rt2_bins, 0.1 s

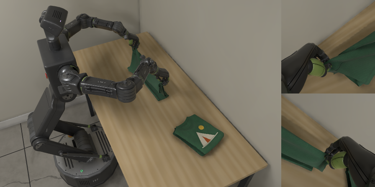R 573 -224 153, 0 1 -100, 100 1 0, 0, tips 18 50 120, 22 60 126, 4 52 124, -12 51 122, -28 53 109. L 564 189 154, 1 -1 -100, -100 -1 -1, 0, tips 15 -45 121, 16 -60 125, 3 -58 124, -12 -54 122, -28 -56 110. Base. Camera -6 -1287 1261, 27 65 -71, 91 -41 -3

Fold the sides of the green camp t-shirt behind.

0 132 128 131 128 128 128 255 128 128 128 128 128 128 128 128 128 128 128 128 128 128 128 132 128 132 128 128 128 255 128 128 128 128 128 128 128 128 128 128 128 128 128 128 128 128 128 128
